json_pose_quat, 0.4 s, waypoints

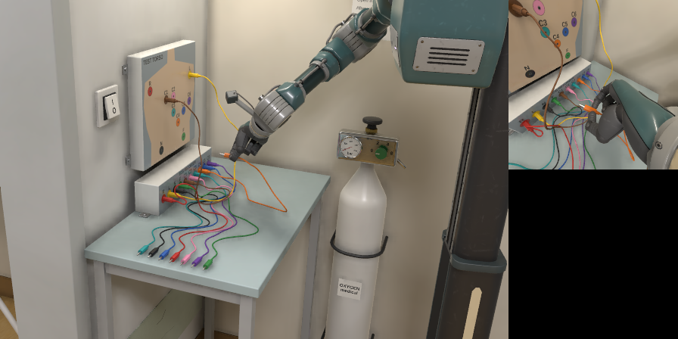R 448 -335 137, 46 4 -89, 10 -99 1, 0, tips 18 35 106, 19 55 108, 7 45 62, -10 43 56, -22 42 51. Base. Camera 222 1074 656, 11 -93 -36, -99 -13 4
{"arm": {"position": [0.448, -0.335, 0.137], "rotation": [0.007, -0.970, -0.051, -0.237], "gripper": 0.000, "thumb": [0.018, 0.035, 0.106], "index": [0.019, 0.055, 0.108], "middle": [0.007, 0.045, 0.062], "ring": [-0.010, 0.043, 0.056], "little": [-0.022, 0.042, 0.051]}, "base": [0.000, 0.000, 0.000]}

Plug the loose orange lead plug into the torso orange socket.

{"arm": {"position": [0.471, -0.414, 0.164], "rotation": [-0.018, -0.965, 0.080, -0.249], "thumb": [0.019, 0.041, 0.103], "index": [0.020, 0.048, 0.104], "middle": [0.007, 0.045, 0.063], "ring": [-0.010, 0.044, 0.055]}}
